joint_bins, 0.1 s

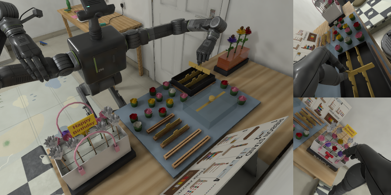R joints 151 73 -70 115 -68 115 -136, 295 -323 355, 0 0 -100, 99 11 0, 96, tips 15 -12 123, 21 106 124, 4 106 125, -13 107 122, -28 104 102. L joints 107 79 -80 81 129 -94 -69, 442 429 137, 1 -8 -100, -20 98 -8, 0, tips 15 -39 125, 17 -51 126, 7 -44 67, -10 -41 59, -22 -40 54. Torso joints 174. Base. Camera 1013 -340 723, -61 41 -67, 60 80 -6

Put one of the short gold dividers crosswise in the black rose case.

128 128 128 128 128 128 128 255 128 128 128 128 128 128 128 128 128 128 128 128 128 128 128 126 128 128 125 128 127 123 0 128 128 128 128 128 128 128 128 128 128 128 128 128 128 128 128 128 128 128
